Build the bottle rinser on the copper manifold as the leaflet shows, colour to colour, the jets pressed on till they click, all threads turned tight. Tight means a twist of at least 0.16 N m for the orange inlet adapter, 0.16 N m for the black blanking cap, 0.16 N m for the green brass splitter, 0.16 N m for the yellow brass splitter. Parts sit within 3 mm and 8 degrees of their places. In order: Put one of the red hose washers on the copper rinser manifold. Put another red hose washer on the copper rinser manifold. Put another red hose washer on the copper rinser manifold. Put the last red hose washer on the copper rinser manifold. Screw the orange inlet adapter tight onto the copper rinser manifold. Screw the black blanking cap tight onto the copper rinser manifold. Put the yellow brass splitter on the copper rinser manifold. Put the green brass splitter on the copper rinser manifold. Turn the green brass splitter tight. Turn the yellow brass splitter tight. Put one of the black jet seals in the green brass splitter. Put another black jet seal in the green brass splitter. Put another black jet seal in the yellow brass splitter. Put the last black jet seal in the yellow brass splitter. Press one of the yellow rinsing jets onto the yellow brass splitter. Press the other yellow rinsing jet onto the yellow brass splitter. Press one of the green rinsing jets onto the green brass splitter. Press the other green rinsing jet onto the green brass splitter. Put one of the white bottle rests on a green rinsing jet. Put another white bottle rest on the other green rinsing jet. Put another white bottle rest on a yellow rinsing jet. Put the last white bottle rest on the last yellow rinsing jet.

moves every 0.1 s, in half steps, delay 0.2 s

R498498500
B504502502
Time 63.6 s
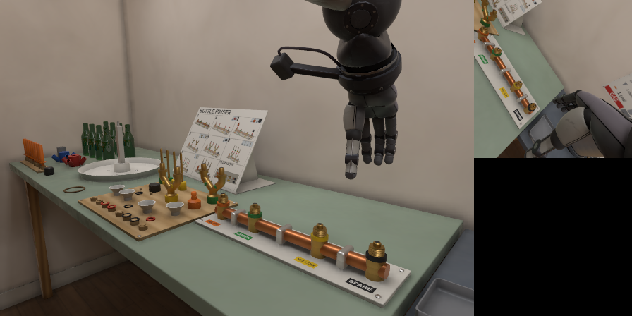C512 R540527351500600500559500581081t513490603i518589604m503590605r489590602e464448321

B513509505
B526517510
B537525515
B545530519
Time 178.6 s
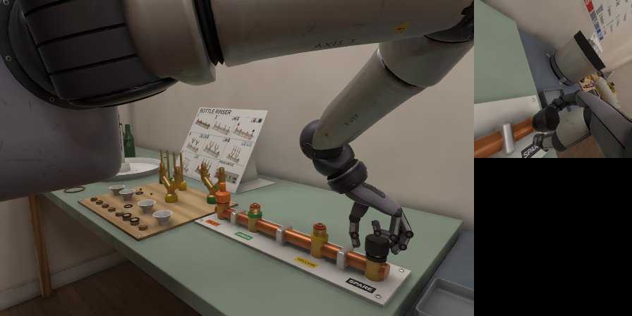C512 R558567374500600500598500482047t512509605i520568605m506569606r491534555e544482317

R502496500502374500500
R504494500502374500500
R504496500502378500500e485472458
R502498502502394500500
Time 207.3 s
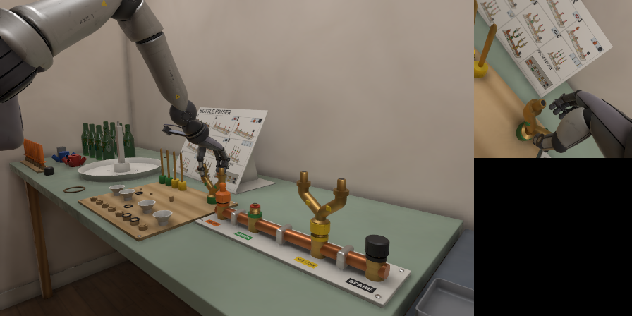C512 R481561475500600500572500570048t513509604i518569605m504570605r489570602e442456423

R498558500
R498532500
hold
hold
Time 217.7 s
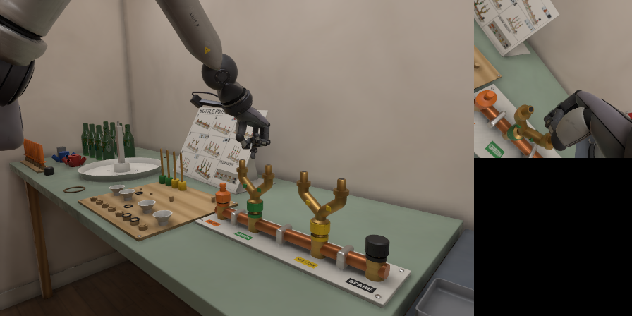C512 R508537425502600497574500568000t519538569i514542605m505537563r491534555e452438379

R554490479504482504500
R550496479504484504500
R538502485502488502500
R518504492
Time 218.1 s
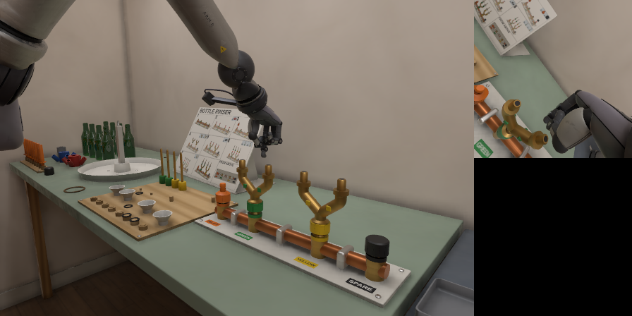C512 R516536423501600499568500573000t517537568i514541605m505537562r492534556e456442373

hold
hold
R498498500
hold
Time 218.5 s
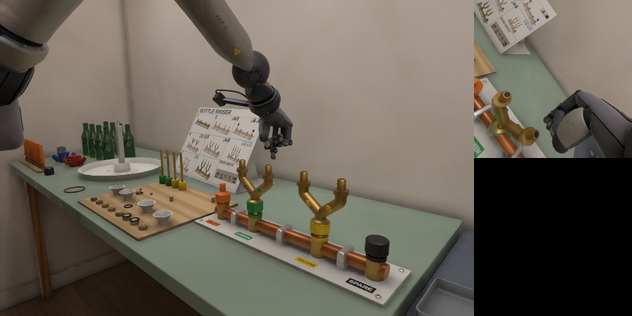C512 R519537421500600500565500576000t517537568i514541605m505537562r492534556e459446369

R500500500
R500510502
R500520502
R498530500
R498530498
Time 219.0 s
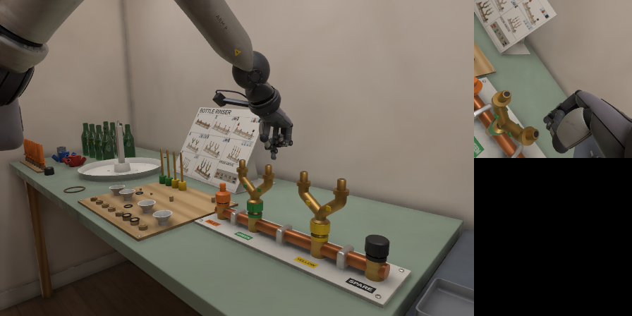C512 R520538421500600500565500576000t517537568i514541605m505537562r492534556e459446369

R496522494
R492512488
R486504478
R478500470
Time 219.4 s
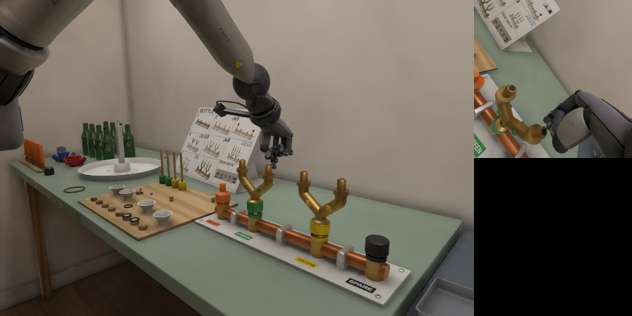C512 R520543421500600500565500576000t517537568i514541605m505537562r492534556e462449369

R467498465
R455500467
R438500479i500498499
R428498495
